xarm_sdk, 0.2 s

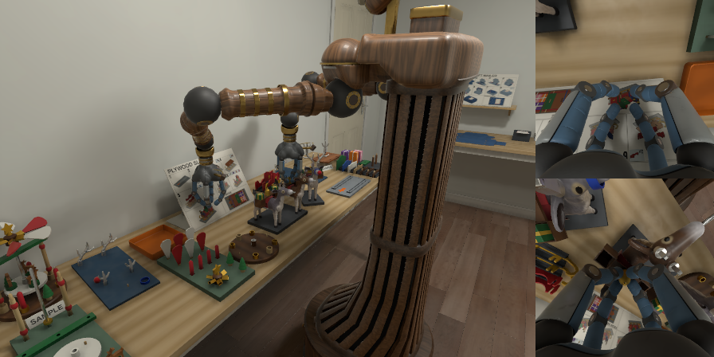R 409 70 179, 0 0 -100, 3 100 0, 17, tips 0 -17 179, 17 0 178, 1 20 179, -20 0 179. L 628 374 112, -1 0 -100, -65 76 0, 34, tips 0 27 178, 27 0 179, 0 -26 178, -26 0 179. Base. Camera -379 1232 711, 58 -73 -35, -79 -61 -2
right.set_servo_cartesian([408.8, 70.2, 178.9, -179.8, -0.1, 178.1])
right.set_gripper_position(75)
right.move_thumb(0.0, -17.2, 179.0)
right.move_index(17.4, -0.2, 178.4)
right.move_middle(0.8, 19.6, 179.0)
right.move_ring(-19.6, 0.3, 179.0)
left.set_servo_cartesian([627.8, 374.1, 112.1, 179.8, -0.5, -139.8])
left.set_gripper_position(146)
left.move_thumb(0.0, 26.9, 178.3)
left.move_index(26.8, 0.2, 178.7)
left.move_middle(-0.1, -26.4, 178.4)
left.move_ring(-26.2, 0.3, 178.6)
base.move(0.0, 0.0, 0.0)

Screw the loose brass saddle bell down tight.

right.set_servo_cartesian([409.0, 70.4, 178.7, -179.8, -0.2, 155.3])
right.set_gripper_position(10)
right.move_thumb(0.0, -10.0, 175.4)
right.move_index(6.9, -0.1, 173.0)
right.move_middle(-0.3, 6.6, 172.0)
right.move_ring(-6.6, -0.7, 172.0)
left.set_servo_cartesian([627.7, 373.9, 111.9, 179.7, -0.4, -139.8])
left.set_gripper_position(148)
left.move_thumb(0.0, 27.0, 178.3)
left.move_index(27.1, 0.2, 178.4)
left.move_middle(-0.1, -26.8, 178.5)
left.move_ring(-26.5, 0.3, 178.7)
base.move(0.0, 0.1, 0.0)
